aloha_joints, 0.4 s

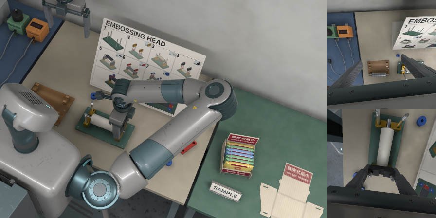R joints 111 27 -119 136 -90 64 8, 404 -106 69, 0 0 -100, 99 11 0, 76. L joints 118 42 -97 106 -67 95 -103, 549 210 293, 0 0 -100, 22 -98 0, 128. Torso joints 634. Base. Camera -295 -490 1617, 48 16 -86, 47 -87 10
[2.065, 0.725, -1.692, 1.857, -1.165, 1.663, -1.795, 1.00, 1.940, 0.470, -2.069, 2.379, -1.572, 1.111, 0.143, 0.59, 0.634, 0.000, 0.000, 0.000]

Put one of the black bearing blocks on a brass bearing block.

[2.064, 0.725, -1.692, 1.857, -1.165, 1.663, -1.795, 1.00, 1.940, 0.466, -2.071, 2.382, -1.578, 1.116, 0.152, 0.68, 0.634, 0.000, 0.000, 0.000]
